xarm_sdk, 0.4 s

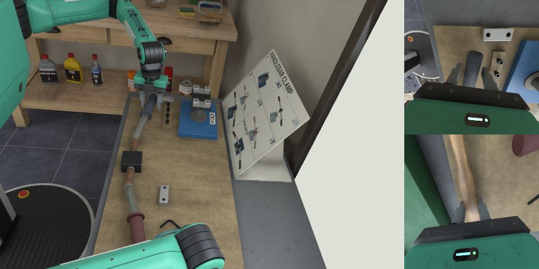R 648 -465 38, 0 -1 -100, -6 100 -1, 29. L 516 208 49, 1 1 -100, 99 -15 1, 50. Base. Camera 588 -690 699, 11 75 -65, 99 -4 13
right.set_servo_cartesian([647.7, -465.1, 38.4, -179.4, -0.1, -176.3])
right.set_gripper_position(226)
left.set_servo_cartesian([515.9, 207.8, 48.9, 179.5, -0.5, 81.1])
left.set_gripper_position(383)
base.move(0.0, 0.0, 0.0)

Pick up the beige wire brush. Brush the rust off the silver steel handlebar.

right.set_servo_cartesian([647.5, -465.0, 38.2, -179.4, -0.2, -176.3])
right.set_gripper_position(7)
left.set_servo_cartesian([515.5, 207.5, 49.3, 179.4, -0.6, 81.1])
left.set_gripper_position(0)
base.move(0.0, 0.1, 0.0)
